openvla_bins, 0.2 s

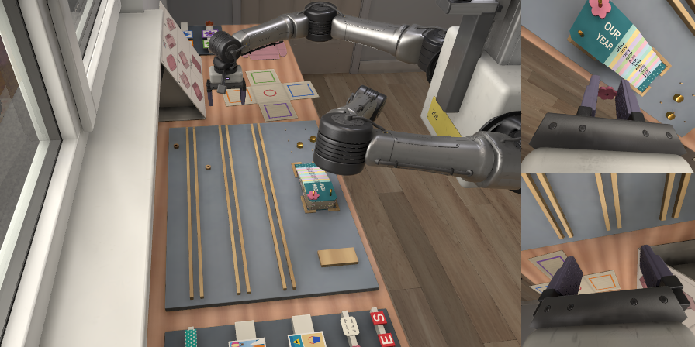R -105 -231 1428, -3 75 66, -99 6 -11, 88. L 214 -34 1241, -33 83 46, -58 -56 60, 28. Base. Camera 894, 3 -75 -66

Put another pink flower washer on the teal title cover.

128 128 128 128 128 128 239 124 140 114 149 98 76 51 128 128 128
